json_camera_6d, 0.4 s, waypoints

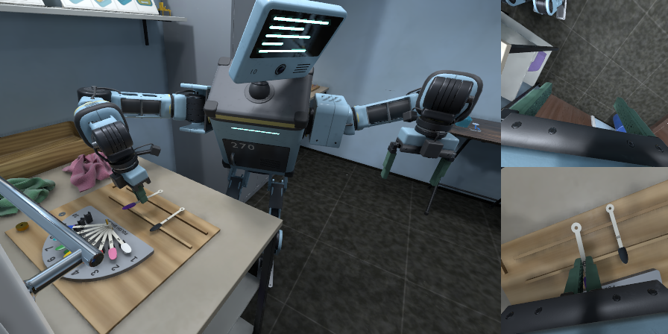R -322 91 746, 7 77 63, 77 36 -53, 7. L 409 25 647, -7 86 50, 98 15 -12, 110. Base. Camera 548, 7 -86 -50
{"right": {"position": [-0.322, 0.091, 0.746], "rotation": [0.635, -0.520, 0.571, 0.770, 0.362, -0.526], "gripper": 0.007}, "left": {"position": [0.409, 0.025, 0.647], "rotation": [0.174, -0.484, 0.858, 0.982, 0.146, -0.117], "gripper": 0.110}, "base": [0.000, 0.000, 0.000]}

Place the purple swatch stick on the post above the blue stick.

{"right": {"position": [-0.405, 0.104, 0.691], "rotation": [0.967, -0.229, 0.114, 0.218, 0.507, -0.834], "gripper": 0.000}, "left": {"position": [0.409, 0.025, 0.647], "rotation": [0.174, -0.484, 0.858, 0.982, 0.146, -0.117], "gripper": 0.110}, "base": [0.000, 0.000, 0.000]}
